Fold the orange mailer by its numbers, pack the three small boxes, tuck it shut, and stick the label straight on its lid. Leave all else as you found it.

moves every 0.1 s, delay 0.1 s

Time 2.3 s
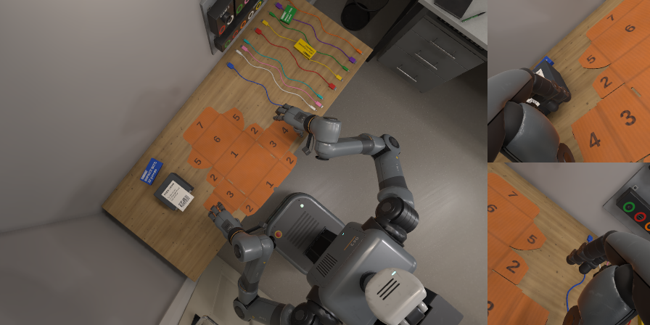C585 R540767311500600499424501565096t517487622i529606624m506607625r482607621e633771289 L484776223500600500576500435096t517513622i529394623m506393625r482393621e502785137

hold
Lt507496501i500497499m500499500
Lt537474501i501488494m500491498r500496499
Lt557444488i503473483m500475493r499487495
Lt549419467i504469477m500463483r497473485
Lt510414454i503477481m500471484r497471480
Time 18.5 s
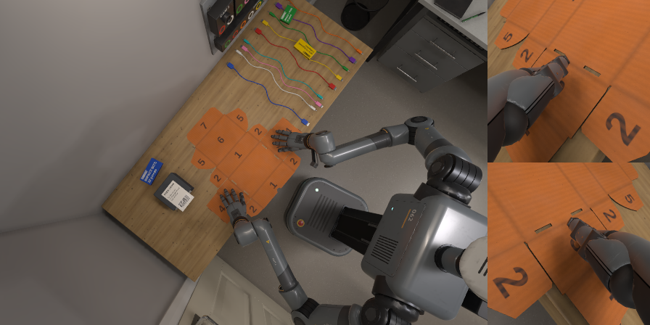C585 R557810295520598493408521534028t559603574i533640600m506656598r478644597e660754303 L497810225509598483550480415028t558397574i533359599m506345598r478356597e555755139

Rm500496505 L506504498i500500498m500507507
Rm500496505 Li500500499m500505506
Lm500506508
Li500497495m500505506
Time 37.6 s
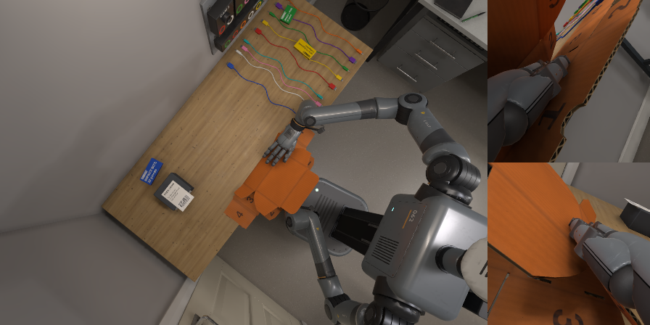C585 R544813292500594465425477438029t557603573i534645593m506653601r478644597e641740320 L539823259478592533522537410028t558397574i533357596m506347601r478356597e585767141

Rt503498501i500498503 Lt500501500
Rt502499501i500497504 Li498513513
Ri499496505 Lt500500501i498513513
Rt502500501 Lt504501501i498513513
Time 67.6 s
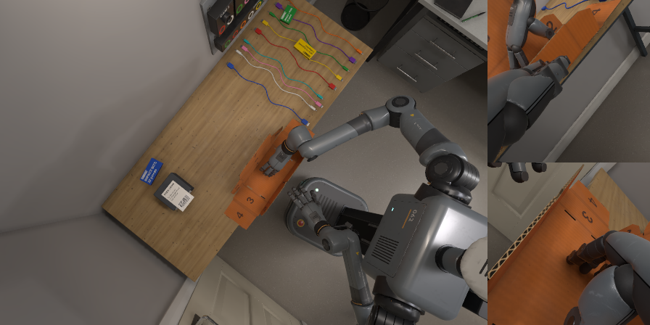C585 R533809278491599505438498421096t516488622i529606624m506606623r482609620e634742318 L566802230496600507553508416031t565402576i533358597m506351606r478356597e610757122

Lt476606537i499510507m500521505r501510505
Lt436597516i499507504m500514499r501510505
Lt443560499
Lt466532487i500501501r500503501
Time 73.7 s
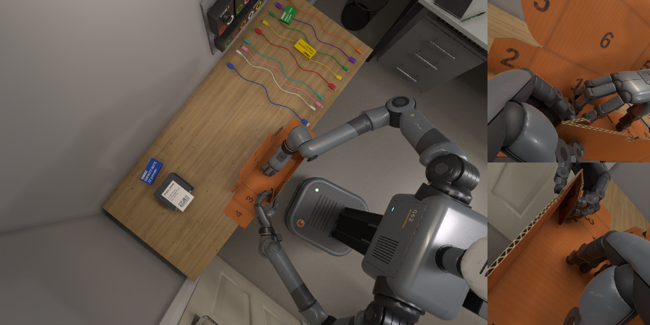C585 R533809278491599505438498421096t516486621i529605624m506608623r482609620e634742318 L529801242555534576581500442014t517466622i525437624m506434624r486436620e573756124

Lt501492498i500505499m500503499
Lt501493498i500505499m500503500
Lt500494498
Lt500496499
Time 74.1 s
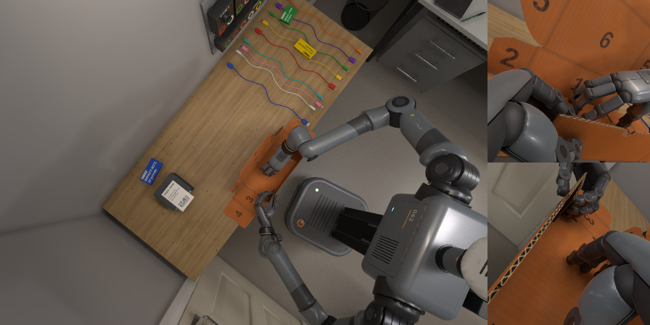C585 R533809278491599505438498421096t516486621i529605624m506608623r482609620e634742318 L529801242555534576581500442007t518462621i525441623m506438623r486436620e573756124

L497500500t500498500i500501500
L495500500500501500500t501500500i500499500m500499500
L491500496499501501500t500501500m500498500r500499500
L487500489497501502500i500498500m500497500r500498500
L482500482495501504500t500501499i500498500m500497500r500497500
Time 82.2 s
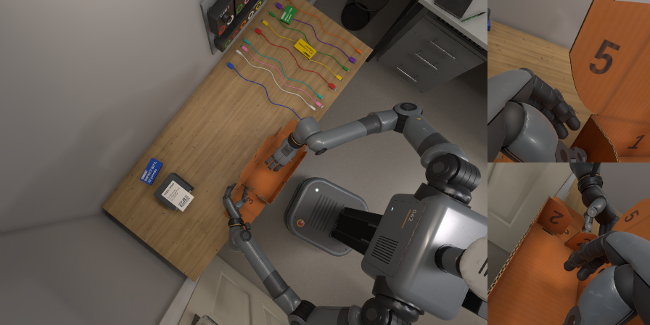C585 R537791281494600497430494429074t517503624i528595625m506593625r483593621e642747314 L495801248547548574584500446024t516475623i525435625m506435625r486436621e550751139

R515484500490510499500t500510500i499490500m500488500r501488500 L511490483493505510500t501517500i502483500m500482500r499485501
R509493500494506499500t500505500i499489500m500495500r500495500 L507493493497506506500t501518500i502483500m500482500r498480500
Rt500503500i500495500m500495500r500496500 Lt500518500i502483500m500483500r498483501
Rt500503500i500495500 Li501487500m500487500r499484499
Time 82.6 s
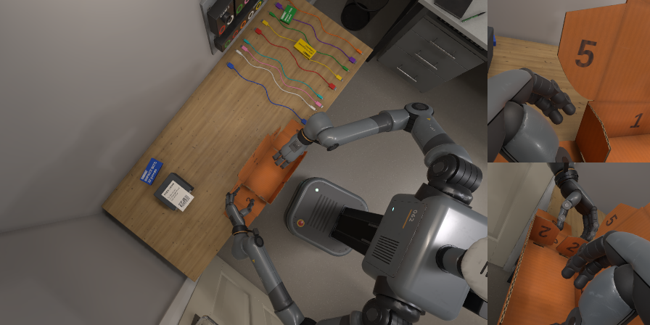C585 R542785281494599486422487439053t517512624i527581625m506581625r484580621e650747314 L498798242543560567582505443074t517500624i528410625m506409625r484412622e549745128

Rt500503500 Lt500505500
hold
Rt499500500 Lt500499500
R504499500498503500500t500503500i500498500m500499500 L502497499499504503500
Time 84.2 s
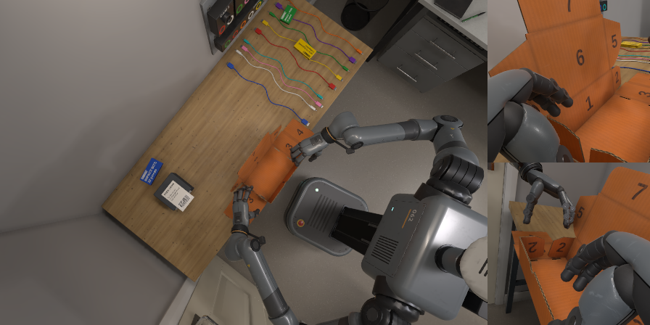C585 R559782278487589456404478483046t517515624i526578625m506578625r485579621e676748303 L508786239543583536533522408085t517504624i528403625m506402625r483403621e544738127

R516501498491511499500 L509495508498515511500
R515501498491511499500 L509496510498515510500
R515503499490511498500 L509497512498515510500
R514505499490511498500 L509498513498514511500
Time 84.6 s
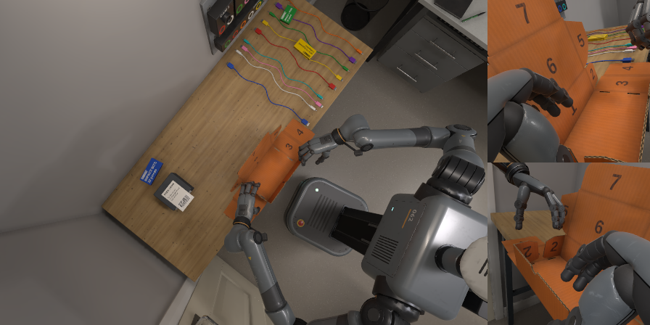C585 R565782277480582447402478502046t517515624i526578625m506578625r485579621e686747294 L511784242535591524507523403085t517504624i528403625m506402625r483403621e540737131

R513507499491511499500 L509499514497514511500
R513508498491511499500 L509499515497515511500
R512510499490511499500 L509500514498515511500
R511512499490511499500 L509500514498515510500
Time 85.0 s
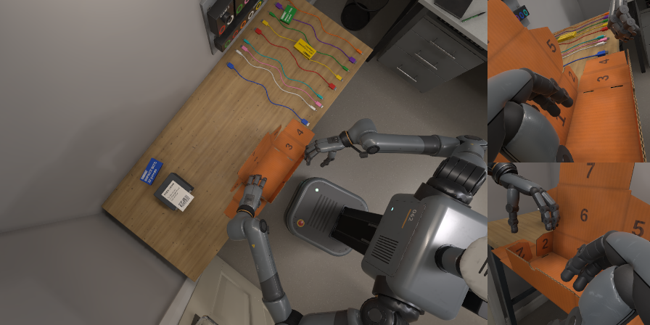C585 R571786277471573438405482524046t517515624i526578625m506578625r485579621e696745282 L516784249522597512479517404085t517504624i528403625m506402625r483403621e535736140

R510513499491511499500 L509500514497515510500
R510513499491511498500 L509500515497515511500
R510514500490511498500 L509501515498514511500
R510514499490511499500 L509506515498514511500e493496520
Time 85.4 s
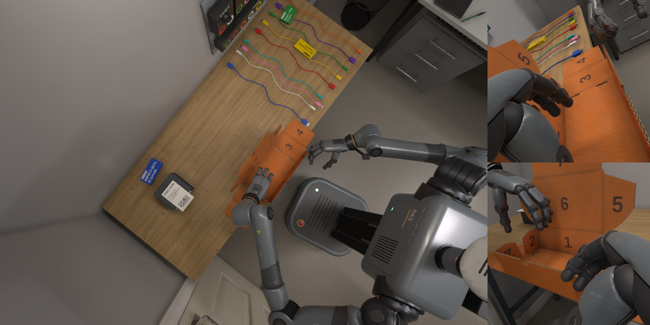C585 R576791276461564434410490542046t517515624i526578625m506578625r485579621e700744273 L519785255508600505456508411085t517504624i528403625m506402625r483403621e531734149

R511514499491511499500 L508512514498515510500e494497521
R511514499491511499500 L503526512498510507500
R510514499491511499500 L499541508499505504500
R506510499494507499500 L498534504
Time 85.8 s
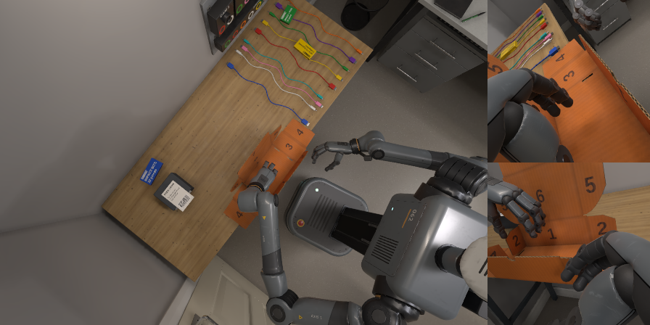C585 R580797276451556433418498558046t517515624i526578625m506578625r485579621e703743264 L520796260497600501442500419085t517504624i528403625m506402625r483403621e530736158

L499514501
hold
R500499500500500500500
hold
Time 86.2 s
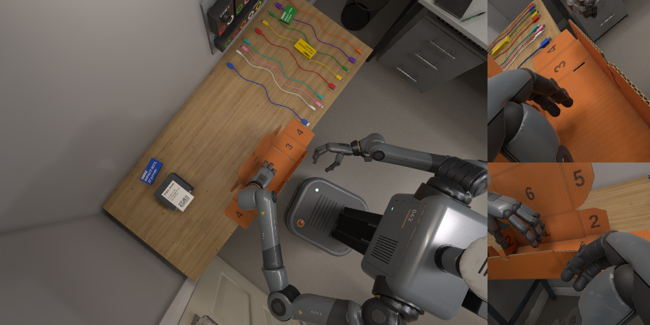C585 R580798275450555433420500560046t517515624i526578625m506578625r485579621e703743263 L520800260497600502442500419085t517504624i528403625m506402625r483403621e531737159

R500500500
hold
L501499499
L501498499
L500499500
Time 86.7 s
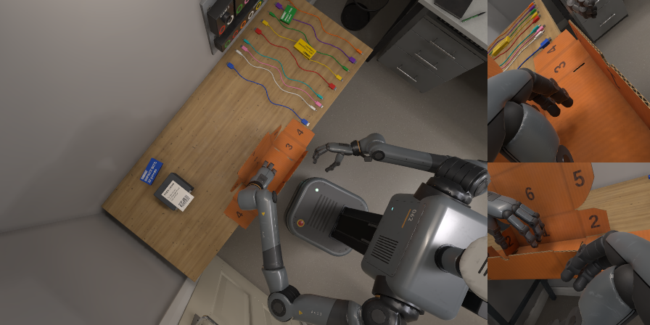C585 R580798275450555433420500560046t517515624i526578625m506578625r485579621e703743263 L520799260497600502442500419085t517504624i528403625m506402625r483403621e531737158

hold
hold
L499510500
R499501501 L498520499
R491506506 L499522499
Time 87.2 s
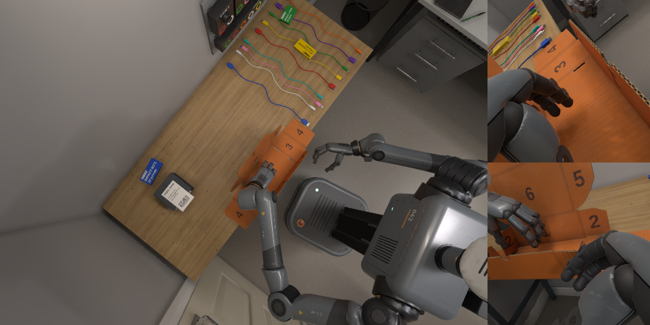C585 R580798275450555433420500560046t517515624i526578625m506578625r485579621e703743263 L520801260497600502442500419085t517504624i528403625m506402625r483403621e532738159

R483510512 L499517500500499500500
R479507516 L499514500
R479503517500499500500 L500512500
R479501515m500501500e481515509 L500511498
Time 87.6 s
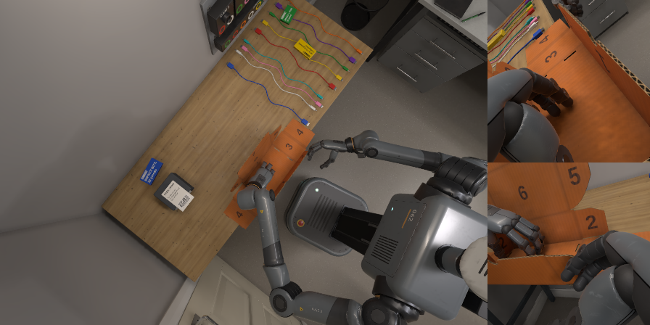C585 R573801281450554433420500559046t517515624i526578625m506577625r485579621e695750269 L519808261498600503442501418085t517504624i528403625m506403624r483403621e533740160

R479500513499500500500 L499510498
R478501509497501502500
R478502505495500503500
R478501500493500505500m500502500
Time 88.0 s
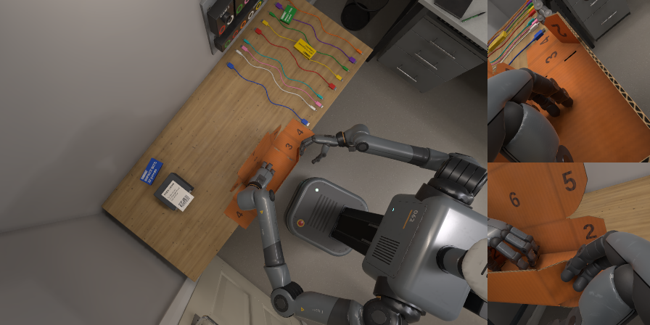C585 R564801285449551431419500559045t517515624i526577624m506578625r485579621e688755272 L520808261497600504442502418085t517504624i528403625m506403624r483403621e534740160

R480501495492500506500m500501500 Lm500498501
R482502490492500506500i500504501m500499500
R485502486492500506500m500499500
R487502485i500503500 Lm500498502
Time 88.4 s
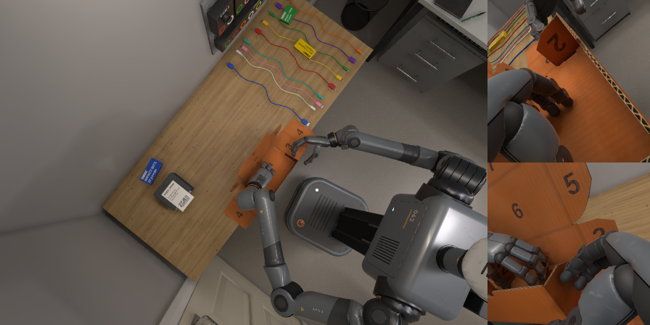C585 R557801282445538425419500559046t517515624i526577625m506578625r485579621e682759272 L520808261498600504442502418085t517504624i528403625m506403624r483403621e534740160

R489501485498500501500 Lt501499500m500497502
R490501487
R491501489
R494501494
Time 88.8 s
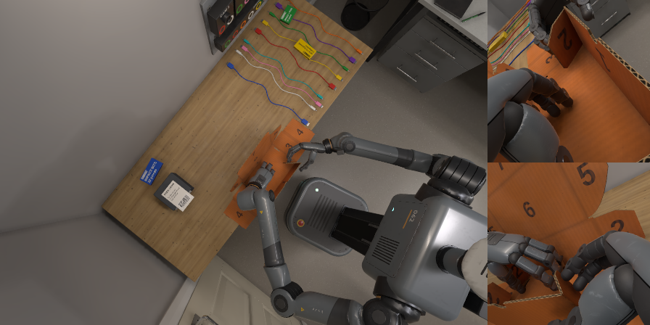C585 R552801275444534424419499559047t517515624i527580625m506578625r485579621e680760270 L519808261498600504442502418085t517504623i528403625m506403624r483403621e534740160

Ri500499500
Lm500497501
hold
Ri500499500 Lm500496501
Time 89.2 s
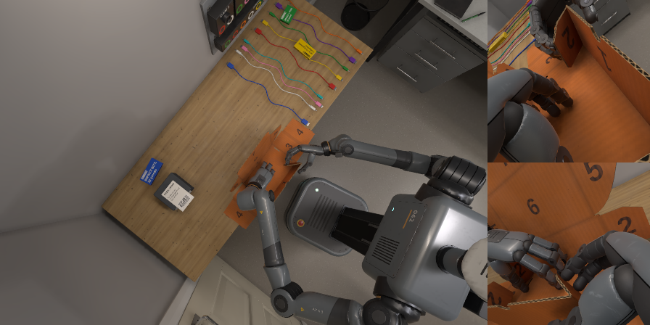C585 R551801274444534424419499559047t517515624i526579625m506578625r485579621e679761270 L519808261498600504442502418085t517504623i528403625m506403624r483403621e534740160

hold
Ri500498500
R498501502
hold
Lt500499501
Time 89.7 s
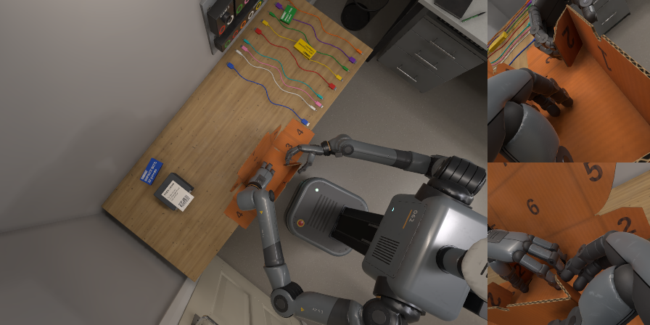C585 R551801274444534424419499559046t517515624i526578625m506578625r485579621e679761270 L519808261498600504442502418085t517504623i528403625m506403624r483403621e534740160

hold
Lm500496501
Rt500506500m500494500r501494500 Lm500495502
Rt500511500m500489500r501489500
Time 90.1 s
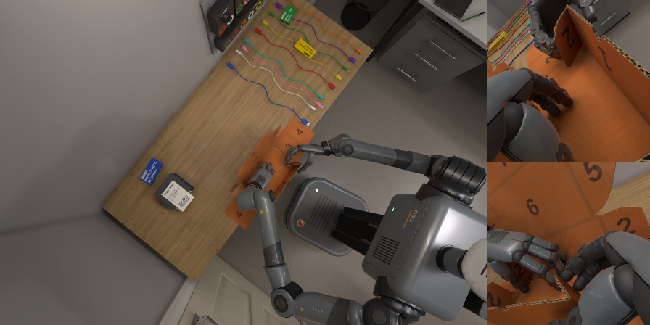C585 R551801274444534424419499559046t517516624i526578625m506578625r485578621e679761270 L519808261497600504442502418084t517504624i528403625m506403624r483403621e534740160

R498501500t500512500i500500501m500488500r501488500 Lt500500499
Rt500511500i500501500m500503500r501488500 Lt500501499i500501500m500497500
Rt500501499i500498499m500500499r500499500 Lt500497501i500503501m500501500
Rt501504498i500494499m500497499 Lt500494501i500504501
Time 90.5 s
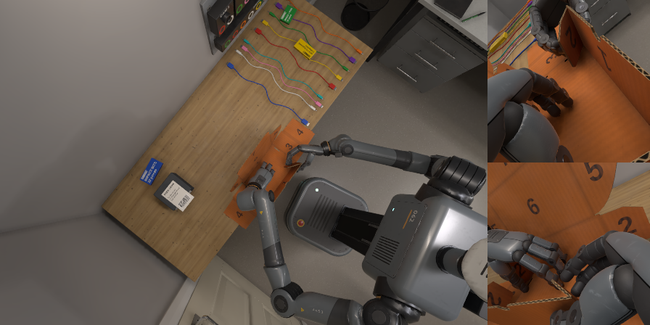C585 R551801274444534424419500559031t517527624i526577625m506572625r486565621e679761270 L519808261498600504442502418084t517504624i528404625m506403624r483403621e534740160

Rt501510497i499492499m500494499 Lt500495501i500502500
Rt501511497i499493499m500495499
R499501501t501512497i499493499m500494499r500497499 Lt500496500
Ri500494500m500494499 Lt500497500i500501500
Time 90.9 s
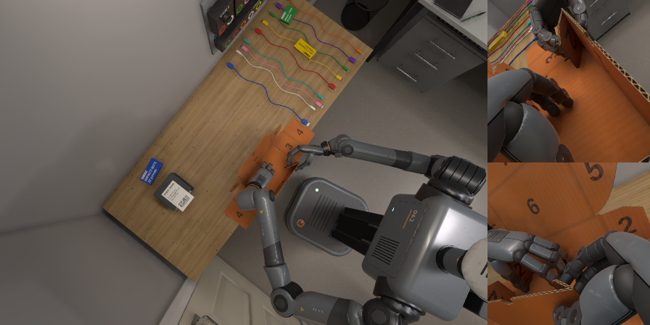C585 R551801274444534424419499559017t517534622i526569623m506566624r486567621e679761270 L519808261498600504442502418084t517504624i528404625m506403624r483403621e534740160

Ri500495499m500494498 Lt500498500
R498501501t500506499i500496500m500495499 Li500500501m500500501
Rt500506498i500496499m500496499
Rt499502500i500499500m500498500
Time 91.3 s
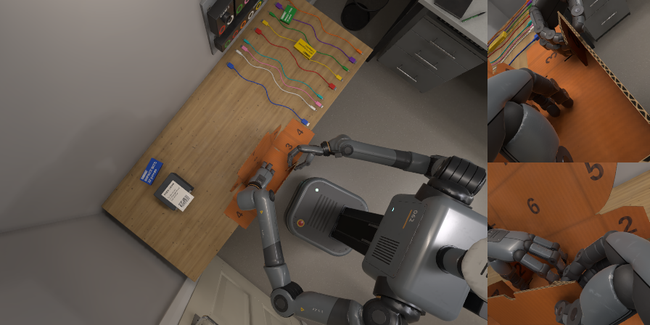C585 R551801273444534424419500559008t518538621i525564623m506561623r486565620e679761270 L519808261498600504442502418084t517504623i528404625m506403624r483403621e534740160

Rm500498500 Lt500499500
Rm500498500 L500510499498500501500i500500499
Rt500500501r500501500
R500501502m500499500
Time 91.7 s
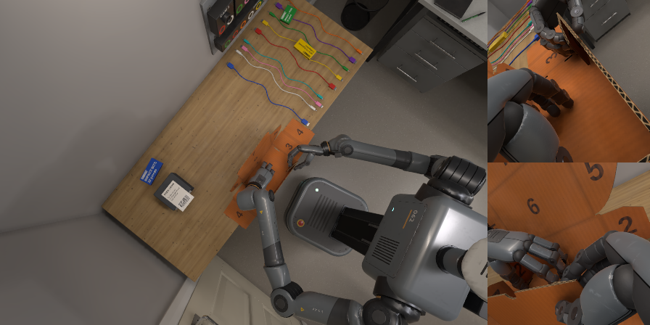C585 R551801274444534424419499559008t517537622i525563623m506561624r486565620e679761270 L520808261498600504442502418084t517504623i528404625m506403624r483403621e534740160

R501501504t500501500m500501500r500499500 Li500499500
R505501509501500499500t500500499i500501500m500501500r500501500
R510501515503500497500t500499499i500502500m500502499r500502500
R514500522506500495500t500498499i500503500m500502499r500503500
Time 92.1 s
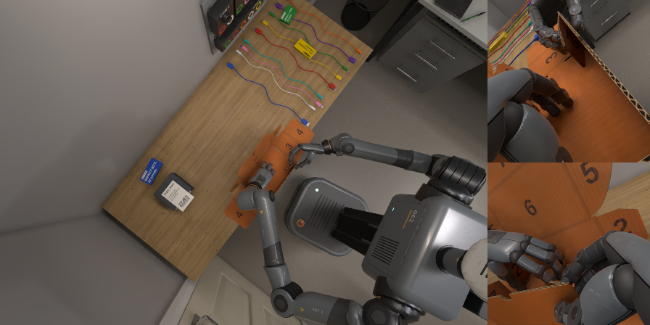C585 R553801276445536425419499559011t517536622i525565623m506562624r486565620e680760270 L520808261497600504442502418084t517504623i528404625m506403624r483403621e534740160

R516499528508500494500t500498500i500503500m500503500r500503500
R510499534510502492500t500488501i501510501m500510501r499508500
R500499538511504490500t500483502i501513501m500514501r499511501
R490498540511508490500t500485501i501509501r499508501e486509498
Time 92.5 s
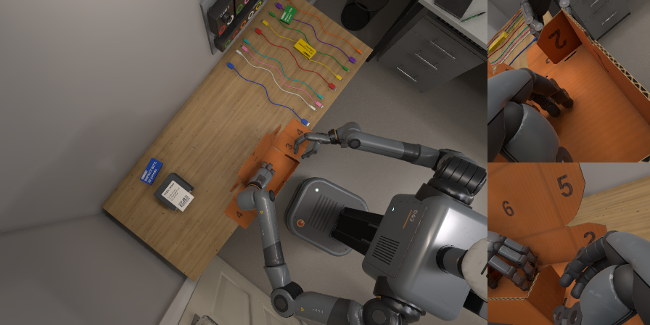C585 R558801291448553433421500561032t517525623i526575624m506572624r485574621e683757276 L520808261497600504442502418084t517504623i528404625m506403624r483403621e534740160

R483498541510512491500i500503500e477516487
R480498541509514491500t500496500
R478499541508515491500
R472500541507513493500
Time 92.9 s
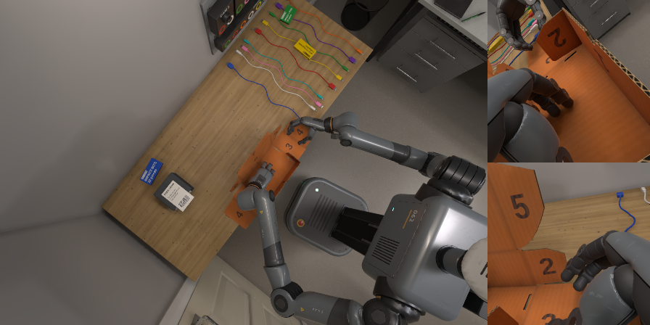C585 R550800310446569452434501575045t517516623i526578624m506578624r485578621e671764271 L520808261497600504442502418084t517504623i528404625m506403624r483403621e534740160

R464501538505510496500
R459501534502507498500
R456502527499504501500
R459502514496502506500
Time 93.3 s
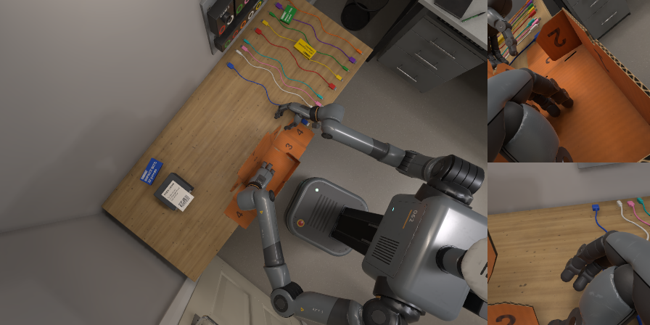C585 R536800323444572460442500581046t517516623i526578624m506578624r485578621e657767274 L520808261498600504442502418084t517504623i528404625m506403624r483403621e534740160

R466503497493501511500
R481503485492500512500
R500503479494500509500
R512502478497497505500e524499498
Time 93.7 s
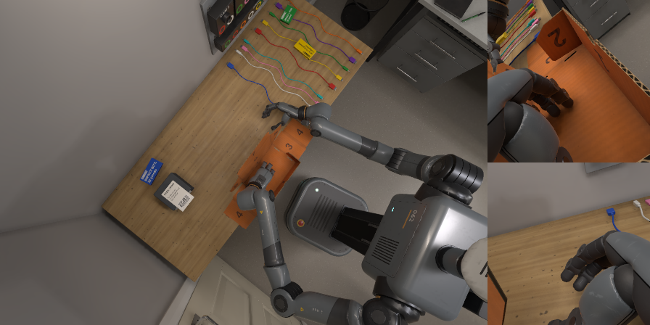C585 R526800319433558454443500582045t517516623i526578624m506578624r485578621e649768275 L519808261498600504442502419084t517504623i528404625m506403624r483403621e534740160

R516502480498491502500e529494515
R515502481498487501500
R512502480497486503500t500499500
R507503479495487505500
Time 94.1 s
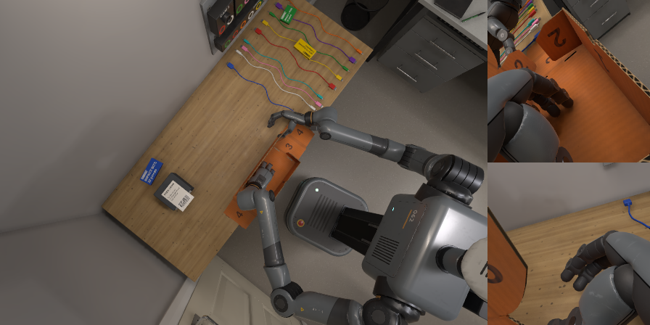C585 R533800310439554442431499572045t517517623i526578624m506578624r485578621e660765283 L520808261498600504442502419084t517504623i528404625m506403624r483403621e534740160

R502504480492488507500t500498500
R497504481489490508500
R492503481488493509500t500496501
R488502482490495508500t500496501
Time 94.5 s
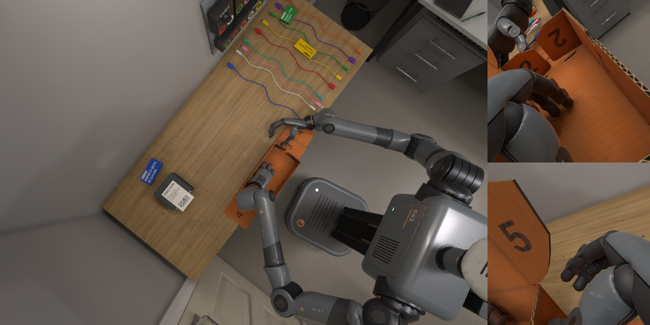C585 R533801301443538427421500561045t517516623i526578624m506578624r485578621e660762289 L520808261498600504442502419084t517505623i528404625m506404624r483403621e534740160

R486501484494497505500
R486500486497499502500
R487501488
R490501491
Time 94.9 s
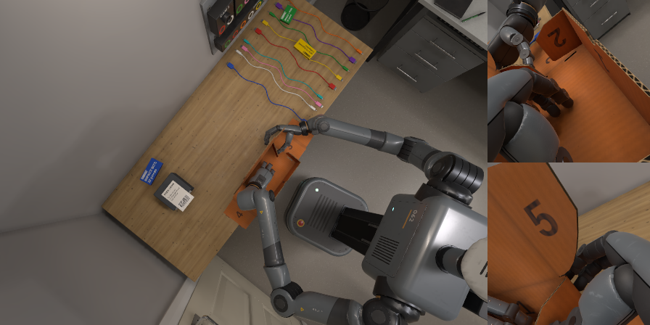C585 R528801295443531424420499559048t516513624i526578624m506578624r485578621e656764287 L520808261498600504442502419084t517504623i528404625m506403624r483403621e534740160

Rt501501500
hold
hold
Rt500502499
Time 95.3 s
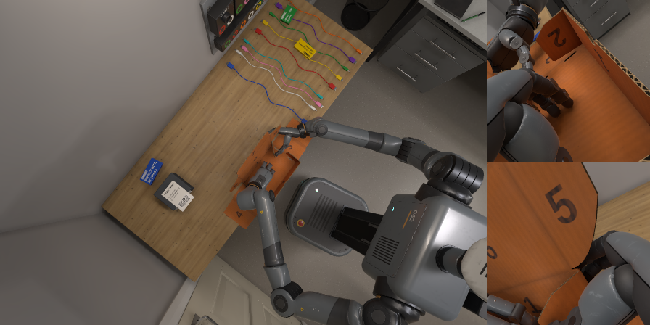C585 R526801293443531424420499559048t517514624i526578624m506578624r485578621e655764286 L520808261498600504442502418084t517504623i528404625m506403624r483403621e534740160

hold
Rt500500499i500496500m500495500r500495500
R498501501t500499500
Ri500496500m500495500r500495500
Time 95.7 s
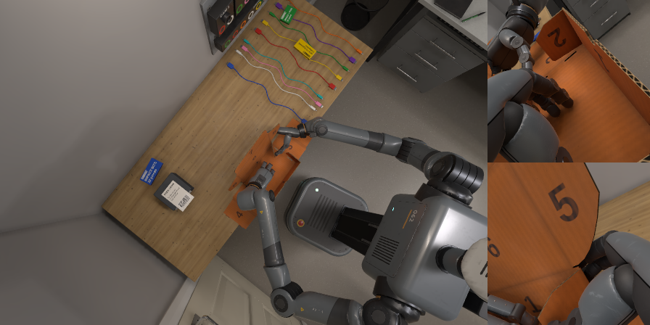C585 R526801293443531424420499559044t517514623i526575624m506574624r485574621e655764286 L520808261498600504442502418084t517504623i528404625m506403624r483403621e534740160

Ri500496500m500496500r500495500
Ri500496500m500496500r500494500
Ri500501500m500496500r500494500
Rm500496500r501494500
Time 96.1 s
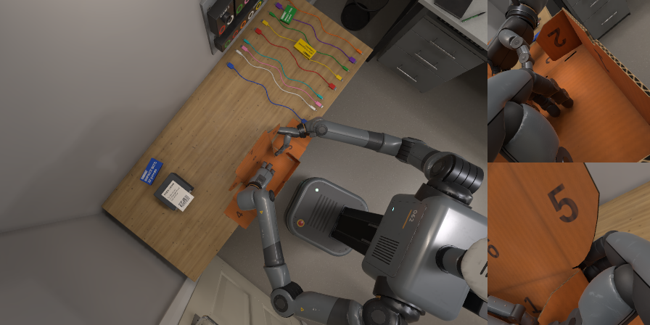C585 R526801293443531424420499559041t517514623i526572624m506570624r486568621e655764286 L520808261498600504442502418084t517504623i528404625m506403624r483403621e534740160

Rm500496500r501494500
Rt500505500i500499500m500500499r500500499
Rt500510499i500495499m500499499r500502500
Rt501516498i499492499m500498499
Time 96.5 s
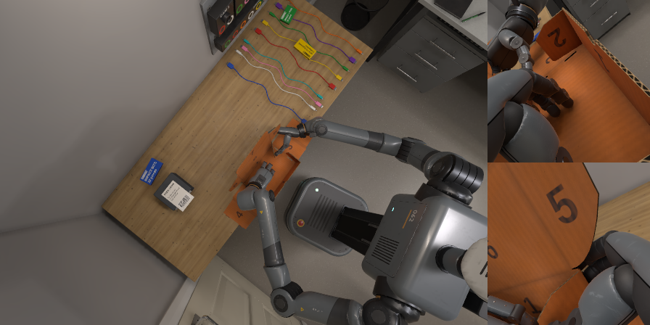C585 R526801293443531424420499559037t517517623i526572624m506568624r486565621e655764286 L520808261498600504442502418084t517504623i528404625m506403624r483403621e534740160

Rt501514498i499493499m500496499r500499500
Rt501511498i499491498m500492498r500497499
R499502500t500507499i499491498m500491498
Rt500506500
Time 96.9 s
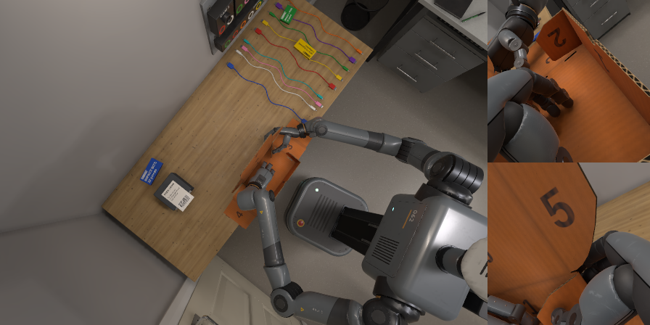C585 R526801293443531424420499559017t518530622i525564623m506563623r486564620e655764286 L520808261498600504442502418084t517504623i528404625m506403624r483403621e534740160

Rt500505500i500495500m500494499r500499500
R499501501m500495499
Rt500502500m500495500
Rt500503499i500498500m500494499
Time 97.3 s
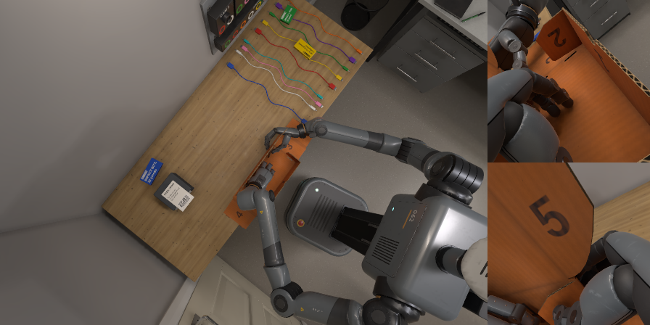C585 R526801293443531424420499560011t517532622i525560623m506560623r486563620e655764286 L520808261498600504442502418084t517504623i528404625m506403624r483403621e534740160

Rt500504499i500497500r500499500
Rt500506498i500496499m500494498
hold
Rt500507498i500494498m500491497r500499500
